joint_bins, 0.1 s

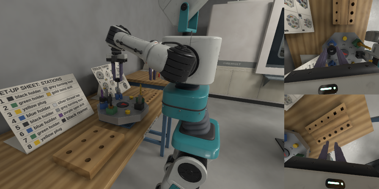R joints 98 80 -89 121 -85 97 -103, 362 -361 193, 0 0 -100, -58 -81 0, 24. L joints 106 -15 -104 44 -66 89 156, 513 -100 227, 0 0 -100, -99 -16 0, 37. Torso joints 381. Base. Camera -45 691 472, 40 -85 -35, -90 -43 2

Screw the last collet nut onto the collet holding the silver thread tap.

128 128 128 128 128 128 128 48 127 129 127 131 127 126 129 1 128 128 128 128
